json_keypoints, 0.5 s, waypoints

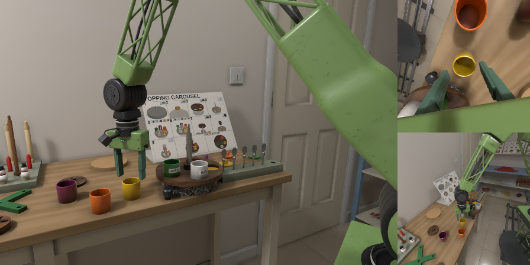R 735 67 70, 0 0 -100, 95 31 0, 66. Base. Camera 122 526 376, 60 -77 -23, -79 -61 0
{"arm": {"points": [735.1, 67.1, 189.6, 694.6, 53.2, 69.6, 776.1, 80.0, 69.6]}, "base": [0.0, 0.0, 0.000]}

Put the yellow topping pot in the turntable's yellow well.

{"arm": {"points": [736.1, 66.0, 153.2, 695.4, 53.1, 33.2, 777.0, 79.9, 33.3]}, "base": [-0.1, 0.0, 0.000]}
